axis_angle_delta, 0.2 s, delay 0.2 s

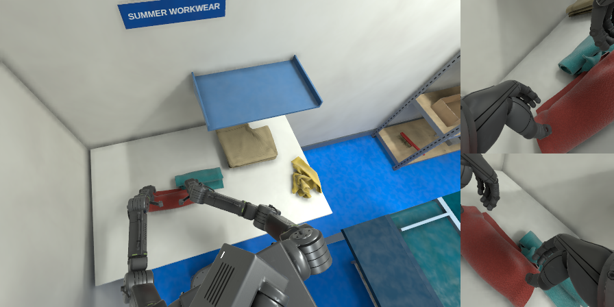R 533 -1 72, -3 12 -99, 100 -8 -4, 25, tips 13 20 104, 18 58 106, 3 58 105, -11 58 102, -23 60 92. L 583 165 62, -5 -4 -100, -96 29 4, 42, tips 13 -12 105, 18 -67 106, 3 -67 105, -10 -67 102, -23 -69 92. Base. Camera 124 48 1214, 39 -25 -88, -45 -89 6

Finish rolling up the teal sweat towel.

right position: -1.3 -0.8 0.4; rotation: -0.23 -0.97 0.05 2.0; gripper: 2.6; thumb: 0.0 0.0 -0.1; index: 0.0 0.1 -0.1; middle: 0.0 0.0 0.0; ring: 0.0 0.0 0.0; little: 0.0 0.0 0.0
left position: -1.5 0.2 0.5; rotation: -0.42 -0.91 0.02 2.3; gripper: 4.2; thumb: 0.0 0.0 0.0; index: 0.0 0.0 0.0; middle: 0.0 0.0 0.0; ring: 0.0 0.0 0.0; little: 0.0 0.0 0.0
base: 0.0 0.0 0.0
